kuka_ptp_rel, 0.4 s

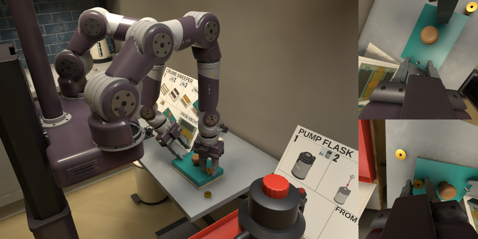R joints -7 48 27 105 27 0 136, 376 -151 56, 1 0 -100, -42 91 0, 34. L joints -32 39 51 102 -2 -45 -39, 358 -6 64, 44 -31 -84, -88 -35 -33, 46. Torso joints 815. Base. Camera -107 -775 673, 45 76 -46, 85 -53 -5

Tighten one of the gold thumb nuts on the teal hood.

R: PTP_REL {A1 0.20, A2 -1.55, A3 2.70, A4 -1.58, A5 -21.90, A6 0.50, A7 -25.87}
R: GRIP(39.3)
L: PTP_REL {A1 0.04, A2 0.21, A3 0.09, A4 -0.13, A5 -0.03, A6 -0.15, A7 -0.01}
L: GRIP(45.9)
